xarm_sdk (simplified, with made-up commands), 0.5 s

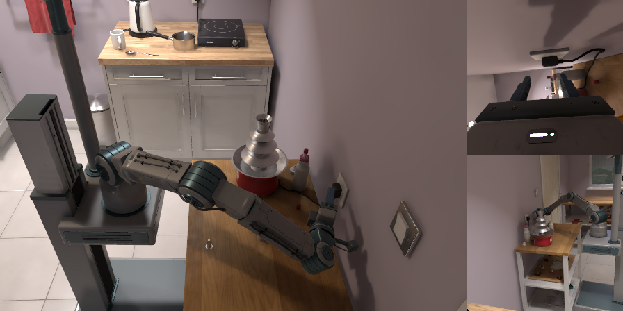R 711 -109 184, 34 94 0, -2 1 -100, 60. Base. Camera 383 -883 975, 3 78 -63, 100 -1 4
arm.set_servo_cartesian([711.4, -109.1, 184.2, -90.0, 1.3, -19.7])
arm.set_gripper_position(463)
base.move(0.0, 0.0, 0.0)

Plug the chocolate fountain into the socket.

arm.set_servo_cartesian([688.8, -121.1, 199.5, -90.1, 1.3, -19.6])
